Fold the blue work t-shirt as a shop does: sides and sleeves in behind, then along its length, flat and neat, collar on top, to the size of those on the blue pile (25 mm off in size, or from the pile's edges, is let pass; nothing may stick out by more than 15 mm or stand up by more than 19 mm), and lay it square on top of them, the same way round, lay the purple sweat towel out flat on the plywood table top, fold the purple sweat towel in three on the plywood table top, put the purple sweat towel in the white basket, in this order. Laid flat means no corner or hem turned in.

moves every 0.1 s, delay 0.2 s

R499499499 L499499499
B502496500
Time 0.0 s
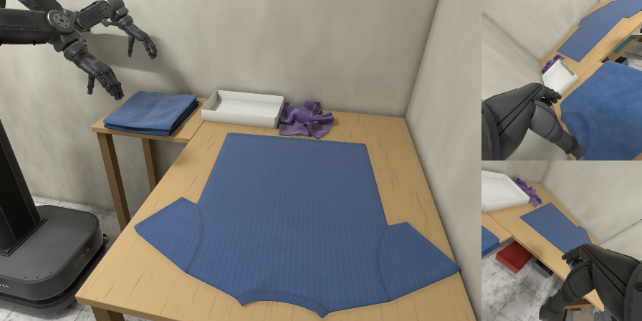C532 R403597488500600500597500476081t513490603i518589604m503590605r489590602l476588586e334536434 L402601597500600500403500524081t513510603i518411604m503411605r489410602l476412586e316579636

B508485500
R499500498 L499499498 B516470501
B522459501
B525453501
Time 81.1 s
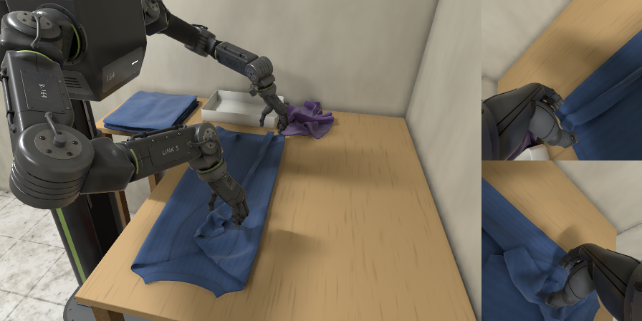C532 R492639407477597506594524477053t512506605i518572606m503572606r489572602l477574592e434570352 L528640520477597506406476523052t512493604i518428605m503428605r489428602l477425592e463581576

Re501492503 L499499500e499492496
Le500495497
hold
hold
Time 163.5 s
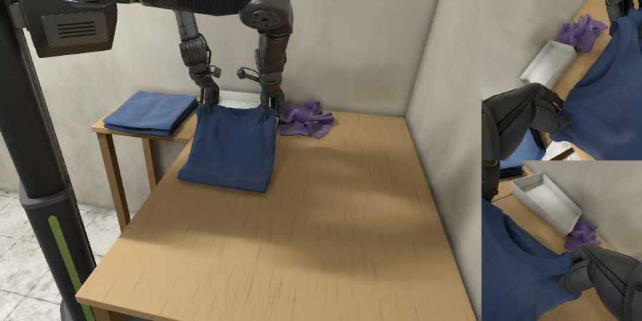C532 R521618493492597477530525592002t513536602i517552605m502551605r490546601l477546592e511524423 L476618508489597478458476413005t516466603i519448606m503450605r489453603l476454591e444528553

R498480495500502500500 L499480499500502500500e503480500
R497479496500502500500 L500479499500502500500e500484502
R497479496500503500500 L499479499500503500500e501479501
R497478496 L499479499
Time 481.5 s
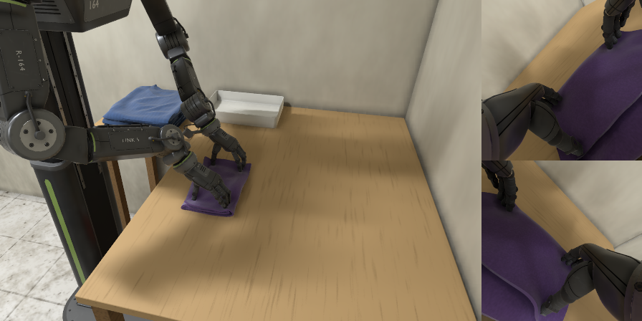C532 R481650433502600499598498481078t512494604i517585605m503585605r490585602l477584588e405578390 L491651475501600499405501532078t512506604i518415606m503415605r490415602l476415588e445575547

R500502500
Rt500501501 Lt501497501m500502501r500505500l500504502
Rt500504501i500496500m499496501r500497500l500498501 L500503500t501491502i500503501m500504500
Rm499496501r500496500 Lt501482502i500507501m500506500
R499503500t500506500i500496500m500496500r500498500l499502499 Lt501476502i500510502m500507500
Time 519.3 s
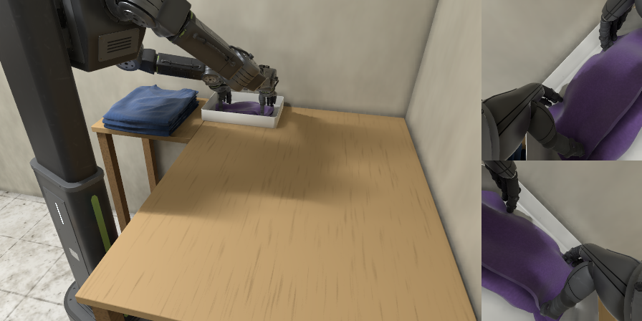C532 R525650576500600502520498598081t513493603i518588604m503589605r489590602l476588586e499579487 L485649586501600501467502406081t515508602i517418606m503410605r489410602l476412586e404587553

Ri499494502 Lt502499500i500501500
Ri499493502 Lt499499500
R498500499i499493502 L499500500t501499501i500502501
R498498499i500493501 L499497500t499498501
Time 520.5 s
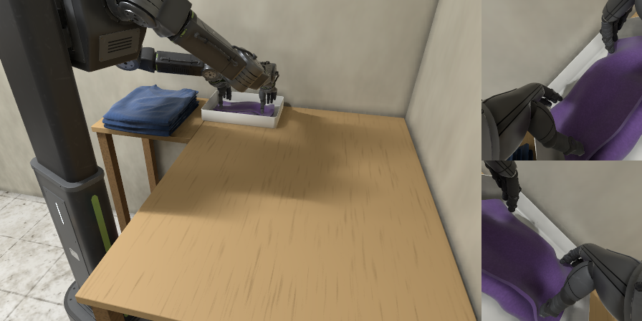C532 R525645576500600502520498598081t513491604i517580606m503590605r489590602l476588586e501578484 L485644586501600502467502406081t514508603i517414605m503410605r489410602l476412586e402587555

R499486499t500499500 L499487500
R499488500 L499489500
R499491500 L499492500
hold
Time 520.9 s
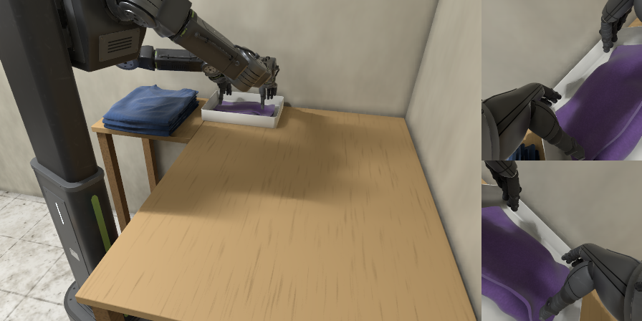C532 R525640576500600502520498598081t512489603i518587605m503590605r489590602l476588586e503577482 L485640586501600502467502406081t513511603i517411604m503410605r489410602l476412586e401586556

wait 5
R499499499
hold
hold
R497499499t500501500i500499500m500499500r500498500l500499501 L497495499
R496498500t500507502i500497501m500498500r500495500l500497502 L495492498501502500500
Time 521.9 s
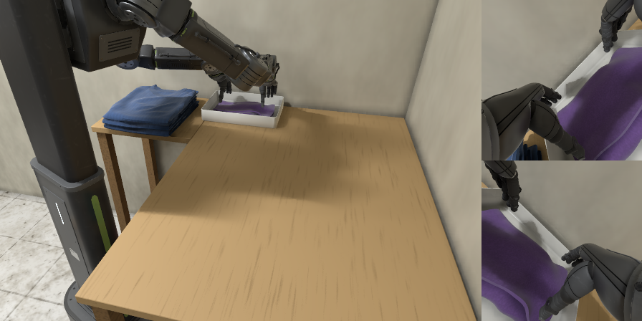C532 R525639576500600502520498598081t513489603i518587605m503590605r489590602l476588586e504577482 L485638586501600502467502406081t513511603i517411604m503410605r489410602l476412586e401586556

R494498500t500502500i500499500r500498500l500499501 L492489497502503500500
R492498500500501500500t500505501i500499499m500495500r500495500l500497502 L491487496502503499500
R491498500i500499499m500495500 L489485496502504499500
R490499501t500505500i500500499m500495500r500495500l500496502 L488484495502504499500
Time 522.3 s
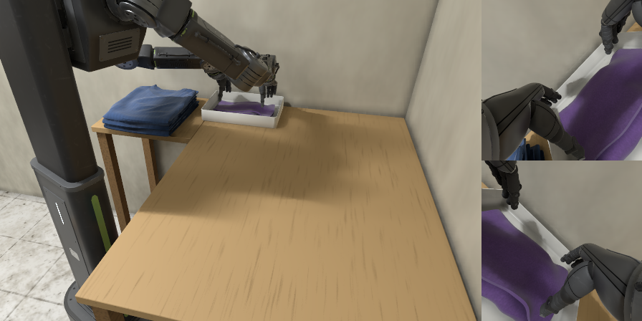C532 R525639576500600502520498598080t513493604i517583606m503588605r489586602l476586587e504577482 L484636585501600502465503406081t513511603i517411604m503410605r489410602l476412586e399587557

R490499501500501500500m500495500r500496500 L487485493503505499500
R488499501500501500500t500505500i500500498m500495500r500495500l500497501 L487486491503505499500e484517485
R488499501500502500500t500502500i500505498m500499500r500498500l500498501 L484488491503505499500e483525471
R488499501t500508501i500503499m500498500r500498500l500498501 L482489489503506499500e483527465
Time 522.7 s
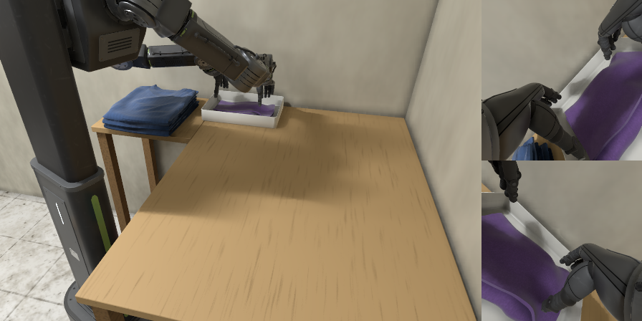C532 R522638576500600502521498598070t513498604i517579607m503583605r489582602l477582589e503578481 L481632584502600505461506408081t513511603i517411604m503410605r489410602l476412586e394588559

R487499501t500503500i500503499m500497500r500498500l500496502 L480490489503506499500e481523470
R487499502t500505500i500494500m500495500r500495500l500497501 L479491488503506499500e480518475
R487500502i500490499m500495500l500496502 L479492487503505499500e479515479
R487500502500501500500t500501500i500501500m500499500l500499501 L479492485503505499500e478512482
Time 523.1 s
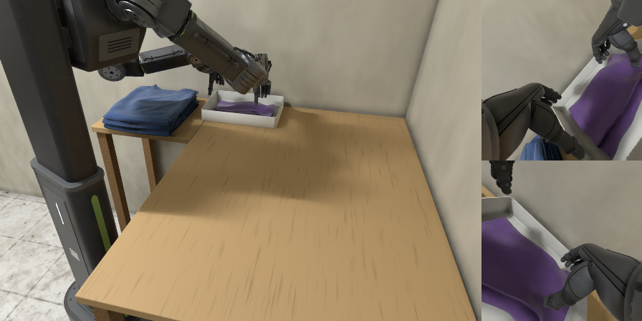C532 R519638577500600502522498597065t513504605i517583606m504579605r489578602l477579590e502579481 L476628581504600508455509411081t513511603i517411604m503410605r489410602l476412586e388596550

R487501502t500510500i500499501m500497500r500498500l500499500 L479493484503505499500e478510486
R487501502t499500500i500499500m499500500 L479494483503506499500e477509489
R488501502t500508500i500491500m500497500 L480495483502505499500
R489501502t500496500i500502499m500499500 L481496484502505499500
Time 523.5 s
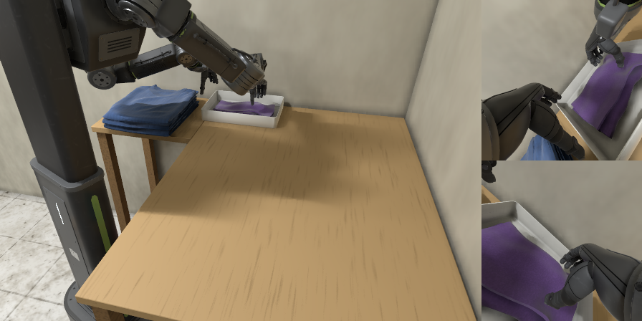C532 R515639578500600501523498597058t513507605i517579606m504575605r489574602l477575592e501580482 L469625576506599511450513414081t513511603i517411604m503410605r489410602l476412586e380601544

R490501501i501500500 L483497485502504499500
R491501501500501500500i501500500 L485498485502504499500
R492501501i500497500 L487499487501503499500
R493501501 L488499489501503499500e487503491
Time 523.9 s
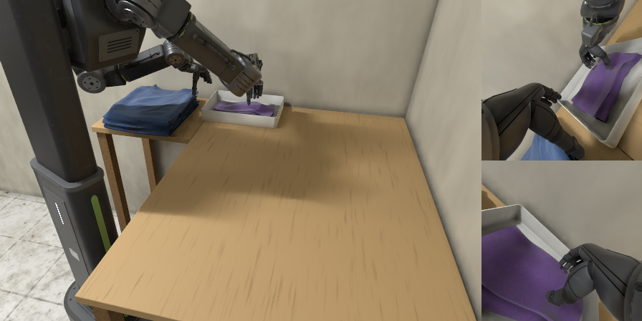C532 R511639579500600501523499597054t513508605i517576606m503573605r489573602l478572593e500581482 L463624571508599513445516418081t513511603i517411604m503410605r489410602l476412586e373603541

L492499493
Rl499503499 L495500496
hold
hold
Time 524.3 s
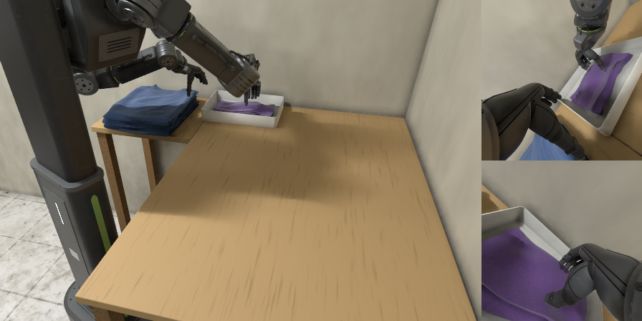C532 R509640579500600501524499597054t513506605i517573606m503573605r489573602l478572593e499582483 L459623568510598514442517420081t513511603i517411604m503410605r489410602l476412586e368604539

R499499499
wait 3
L500500499
hold
hold
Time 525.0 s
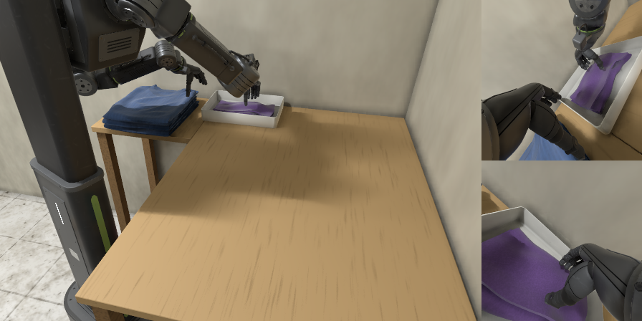C532 R509640579500600501524499597054t513506605i517573606m503573605r489573602l477572593e499582482 L459623567510598514442517420081t513511603i517411604m503410605r489410602l476412586e367604538

hold
R499500499t500497500i500503500m500502500r500503500l499505498
R499503499
R499507499
R499510500
R499511500
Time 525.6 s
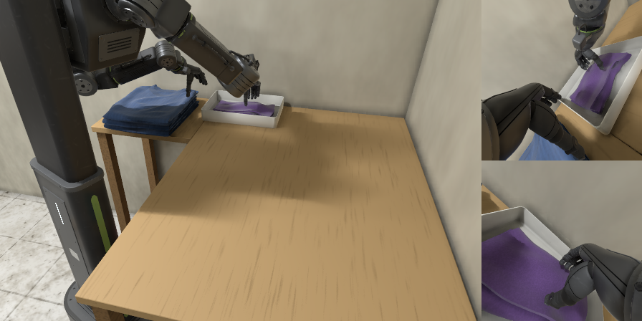C532 R509640579500600501524499597058t513504605i517575606m503575605r489575602l477573592e499582482 L459624567510598514442517420081t513511603i517411604m503410605r489410602l476412586e367604538

R499512499
R499511499
R499511499
R499511499
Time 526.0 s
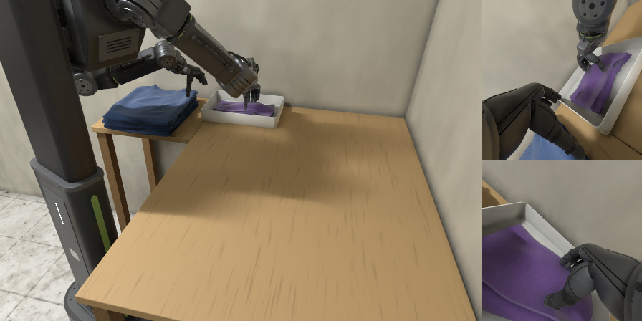C532 R509644579500600501524499597059t513504605i517576606m503575605r489576602l477574592e497583483 L459624567510598514442517420081t513511603i517411604m503410605r489410602l476412586e367604538

R500512499
R500511499t500498500i500502500m500502500r500502500l500505498
R499505499
R499499499m500503501
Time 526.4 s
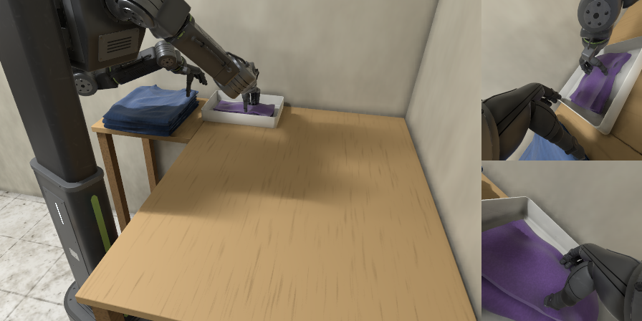C532 R509647579500600502524498597060t512503605i517576606m503576605r489576602l477574592e496583484 L459624567510598514442517420081t513511603i517411604m503410605r489410602l476412586e367604538

R499499499t501498500
Rm500502500l499503499
R499501499
R499501499t501496499i501502499m500503499r500502500l499504499
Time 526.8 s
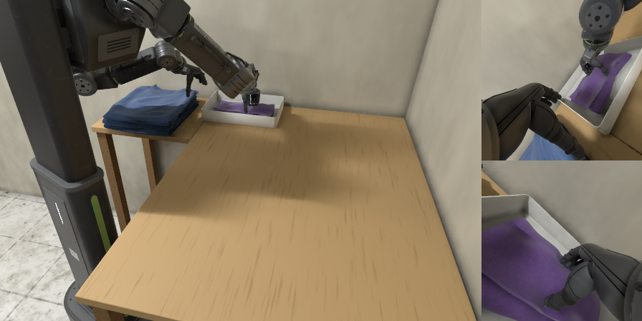C532 R509648579500600501524499597063t512502605i517578606m503578606r489578602l478576591e496583485 L459624567510598514442517420081t513511603i517411604m503410605r489410602l476412586e367604538

Rt501495499i501503499m500503500
Rt501493499i501505499m500505500r500503500l500504499
Rt501492499i500505500
Rm500504500r500502500
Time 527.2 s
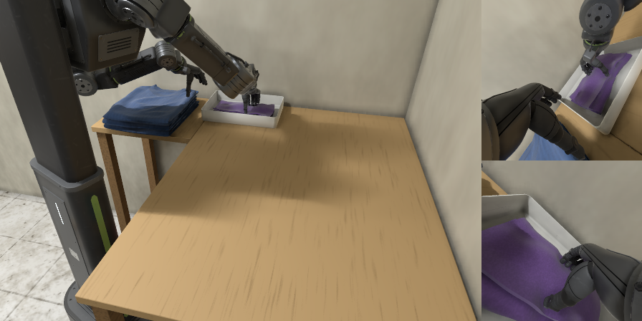C532 R509649579500600501524499597065t512501604i518579605m503579605r489579602l477579590e496583485 L459624567510598514442517420081t513511603i517411604m503410605r489410602l476412586e367604538

Rt501493499
Rt501493499i500503500m500505500r500502500l499503499
Rt501493499m500506500r500503500
Ri500503500r500502500
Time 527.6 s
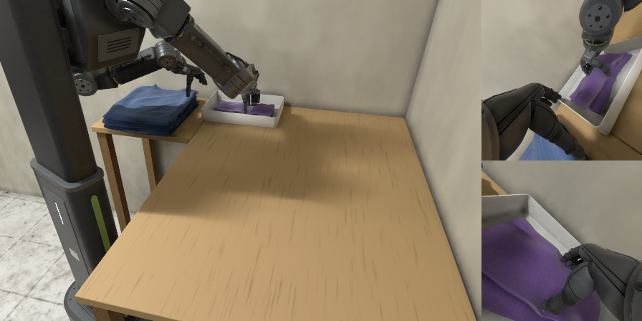C532 R509649579500600501524499597073t513497604i518582605m503581605r489581602l477580590e496583485 L459624567510598514442517420081t513511603i517411604m503410605r489410602l476412586e367604538

hold
R499501500t500495499i500503500m500506500r500503500l500502499
hold
Rt500496498i500503499m500507499r500503500l500502499
Ri499503499m500507499r500503500l500502499
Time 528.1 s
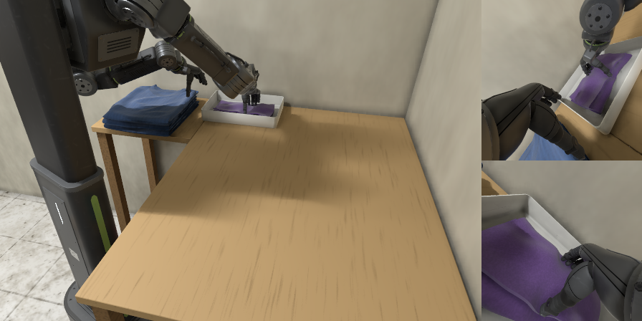C532 R509649579500600501524499597081t513492604i518586605m503584605r489584602l476583588e496584485 L459624567510598514442517420081t513511603i517411604m503410605r489410602l476412586e368604538

Rt500498499i499504498m500507499r500503500l500503499
Rt500500501i500505498m500507499r500503500l500503498
R499500499t500501501r500502500
Rt500502501
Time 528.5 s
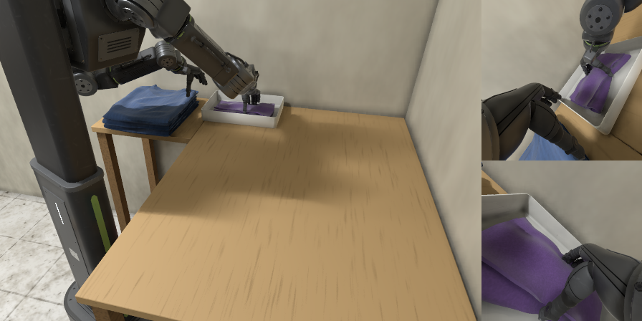C532 R509649579500600501524499597081t513488602i517589604m503590605r489589602l476586587e495584485 L459624567510598514442517420081t513511603i517411604m503410605r489410602l476412586e368604538

Rm500501500
R500501499
Rm500499500r500499500
Ri500501500m500498501
hold
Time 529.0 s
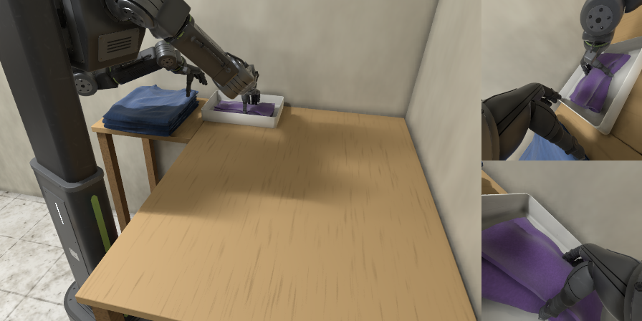C532 R509649579500600502524498597081t513489603i518591604m503594605r489591602l477586587e495584485 L459624567510598514442517420081t513511603i517411604m503410605r489410602l476412586e367604538

R499501500i500499500m500497501
hold
Rm500496500
hold
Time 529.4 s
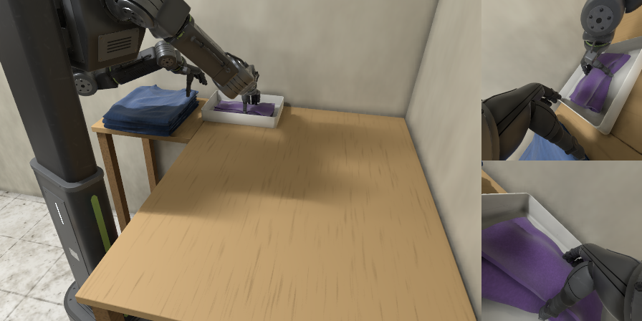C532 R509649579500600502524498597081t513489603i518591603m504593605r489590602l477586587e495584485 L459624567510598514442517420081t513511603i517411604m503410605r489410602l476412586e367604538

Ri500499501
R499501498i500498501m499497501
Rm499497501r501500500
Rm499496501
R500501499m500496501
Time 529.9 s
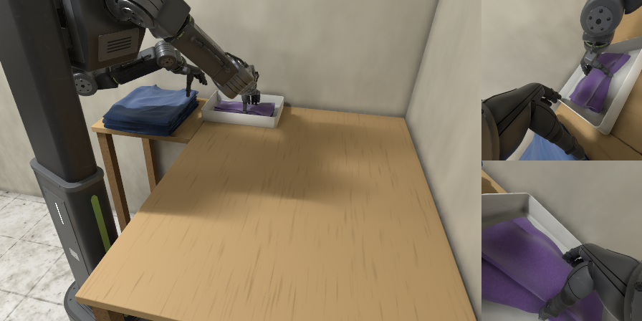C532 R509649580500600502524498597081t513489603i518590604m504591605r489590602l477587586e495584485 L459624567510598514442517420081t513511603i517411604m503410605r489410602l476412586e367604538

R500502499
Ri501499500
Ri501498500r500501500
Rr499501500
Ri500497501
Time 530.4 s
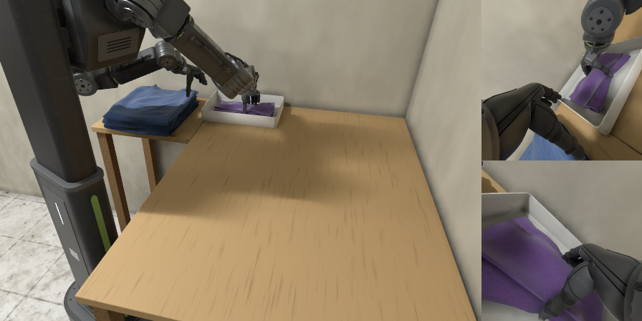C532 R509650579500600502524498597081t513489603i518589604m504590605r490590602l477587586e495584485 L459624567510598514442517420081t513511603i517411604m503410605r489410602l476412586e367604538

Ri500496501
Ri500495502
Ri500494502
Ri499493502r499501499
hold
Ri500494501m499498500
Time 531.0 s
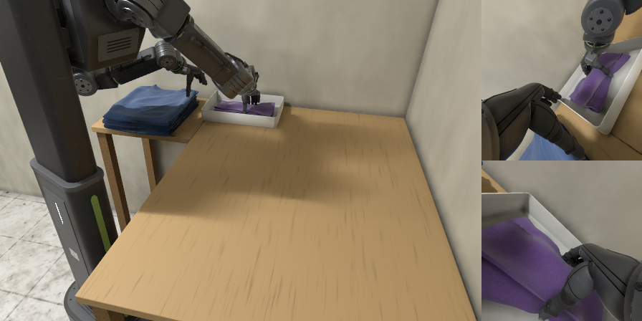C532 R509650580500600502524498597081t513489603i518586605m504589605r490590602l477587586e495584485 L459624567510598514442517420081t513511603i517411604m503410605r489410602l476412586e368604538

hold
Ri500495501m499499500
Rm499500500
Ri500495501r500501500
Rm499501500
hold
Ri501495501
Ri501494501m500502501
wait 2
Rm499502500
Ri501494501
Rm499503499
Rr500500501
Ri500494501
hold
Rm499503499
hold
Rm499504499r500500499
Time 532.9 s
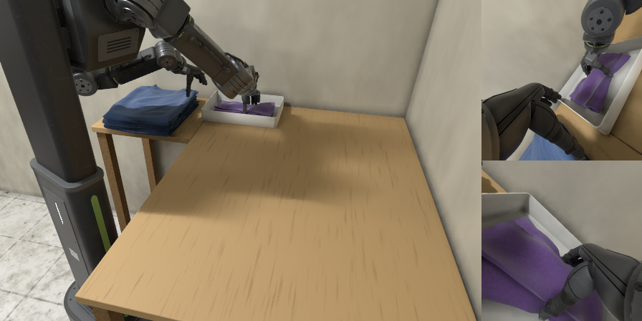C532 R509650579500600502524498597081t513489603i518581606m503589605r490590603l477587586e495584485 L459624567510598514442517420081t513511603i517411604m503410605r489410602l476412586e368604538

hold
Rm500503500
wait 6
R499497499500500500500
R499495499m500502500
R499492498499500500500
R499490498
R499486499
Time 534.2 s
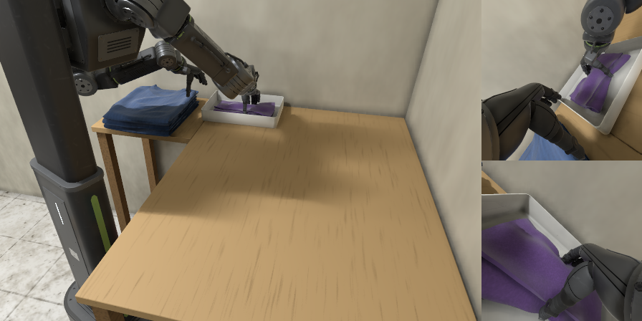C532 R509649580501600503524497597081t513489603i518579606m503591605r490590602l477587586e495584485 L459624567510598514442517420081t513511603i517411604m503410605r489410602l476412586e368604538

R500484499i500504500m500499500
R500483499i500511498m500498500
R499484499i500512497
R499485500
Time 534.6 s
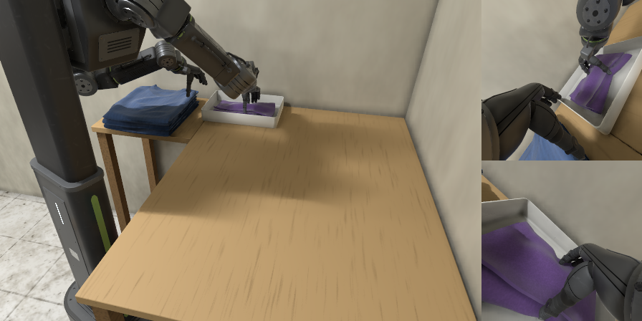C532 R509645579500600502524498597081t513489603i518577607m503592605r490590602l477587586e497583484 L459624567510598514442517420081t513511603i517411604m503410605r489410602l476412586e367604538

R499486500i500504499
R499487499
R499489499
hold
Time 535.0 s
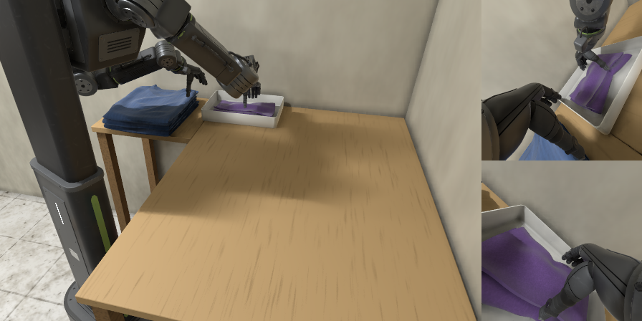C532 R509640579500600502524498597081t513489603i518589604m503590605r490590602l477587586e498582483 L459624567510598514442517420081t513511603i517411604m503410605r489410602l476412586e367604538

hold
hold
hold
Rt500503501i500498501m500497500r500497500l500499501
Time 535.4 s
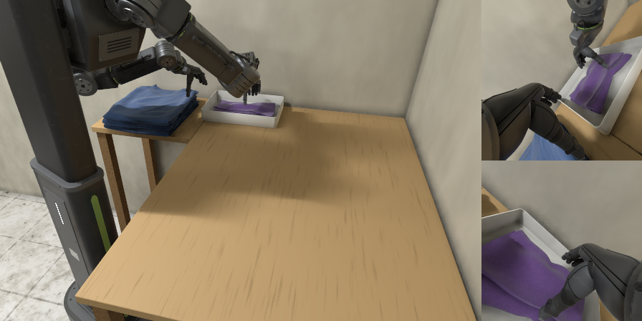C532 R509638579500600501524499597081t513489603i518589604m503590605r490590602l477587586e499582482 L459624567510598514442517420081t513511603i517411604m503410605r489410602l476412586e367604538

Rt500506502r500496500l500497501
Ri500495501m500495500r500495500l500497502
R499500500501500500500t500508501i500498500m500499500r500495500l500497502
Rt500513502i500496502m500498501
R498500500t500503500i500496500m500495500r500495500l500501500
R498500500t500501499i500495500m500495500r500495500l500497501
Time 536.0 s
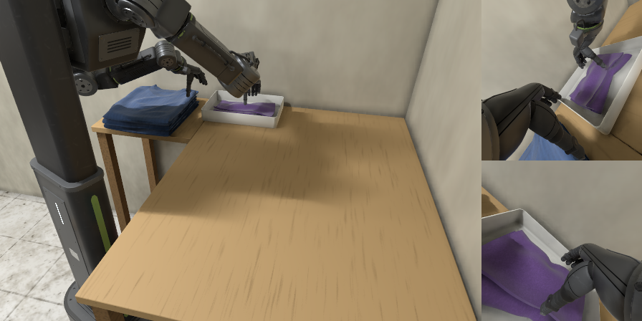C532 R509638579500600502524498597077t513495605i518584605m503586605r490585602l477584588e499582482 L459624567510598514442517420081t513511603i517411604m503410605r489410602l476412586e367604538

Rm500494500r500494500l500496502
R498501499501500499500t500501499i500496500m500495500r500495500l500495502
Rt500504500i500495500m500495500r500494500l500495502
Rt500505500i500495500m500495500
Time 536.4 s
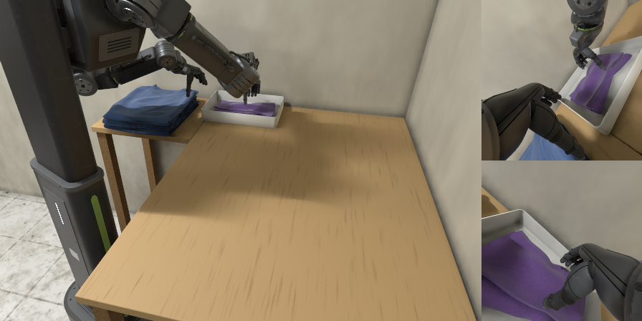C532 R509638580500600502524498597067t513501605i518579605m503581605r490579602l477580590e499582482 L459624567510598514442517420081t513511603i517411604m503410605r489410602l476412586e367604538

R499500500t500505500i500496500m500495500r500494500l500494501
R499501500501500500500t500504500i500495500m500495500
Rt500504500i500495500m500495500r500495500l500496500
R498501500t500504500i500495500m500495500r500496500l500497500
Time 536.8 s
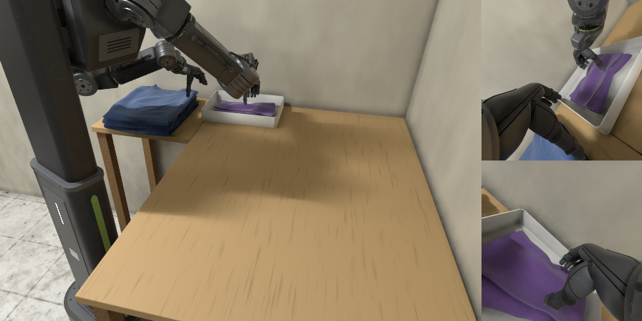C532 R508639580501600503524497597057t513505605i518574605m503575605r490573602l477574592e499582482 L459624567510598514442517420081t513511603i517411604m503410605r489410602l476412586e367604538

Rt500504500i500495500m500495500r500495500l500496500
R498500500t500504500i500495500m500495500r500496500l500496500
R498500500501500500500t499504500i500495500m500495500r500495500l500496500
Rt499504500i500495500m500495500r500496500l500496500
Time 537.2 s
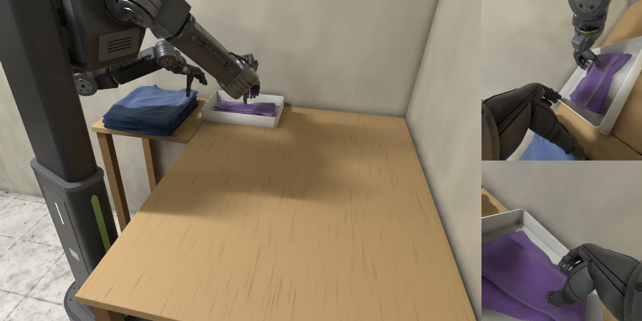C532 R508639580501600504524496597047t513509605i518568605m504569605r490567602l477569592e498583482 L459624567510598514442517420081t513511603i517411604m503410605r489410602l476412586e367604538

R499500500t500504500i500495500m500495500r500495500l500496500
R499500499t500504500i500495500m500495500r500496500l500496500
Rt500505500i500496500m500495500l500496500
R499500499t500505500
